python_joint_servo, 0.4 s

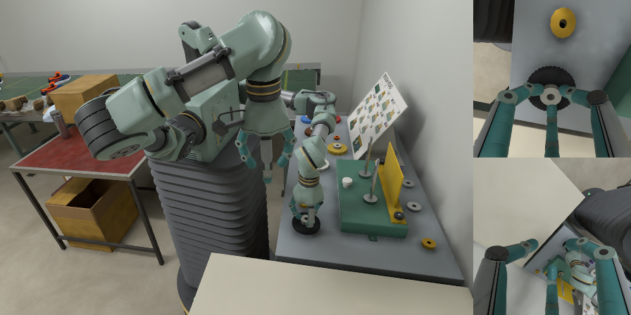R joints 154 55 -122 98 -106 137 57, 380 -359 403, 0 0 -100, -34 94 0, 52, tips 0 -34 146, 30 17 146, -29 17 146. L joints 87 -5 -96 87 -124 101 117, 423 -122 45, 0 0 -100, 57 82 0, 28, tips 0 21 146, 21 -12 146, -19 -11 146. Torso joints 357. Base. Camera 541 -806 736, -38 75 -54, 91 39 -10
right.servo_j([2.681, 0.955, -2.136, 1.716, -1.844, 2.397, 0.994])
right.gripper.move(0.052)
right.move_thumb(0.000, -0.034, 0.146)
right.move_index(0.030, 0.017, 0.146)
right.move_middle(-0.029, 0.017, 0.146)
left.servo_j([1.511, -0.081, -1.683, 1.527, -2.172, 1.758, 2.034])
left.gripper.move(0.028)
left.move_thumb(0.000, 0.021, 0.146)
left.move_index(0.021, -0.012, 0.146)
left.move_middle(-0.019, -0.011, 0.146)
torso.move(0.357)
base.move(0.000, 0.000, 0.000)

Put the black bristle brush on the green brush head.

right.servo_j([2.681, 0.954, -2.135, 1.717, -1.844, 2.396, 0.995])
right.gripper.move(0.051)
right.move_thumb(0.000, -0.033, 0.147)
right.move_index(0.029, 0.016, 0.146)
left.servo_j([1.662, 0.071, -1.625, 1.589, -2.066, 1.842, 1.914])
left.gripper.move(0.013)
left.move_thumb(0.000, 0.014, 0.143)
left.move_index(0.012, -0.006, 0.142)
left.move_middle(-0.010, -0.006, 0.142)
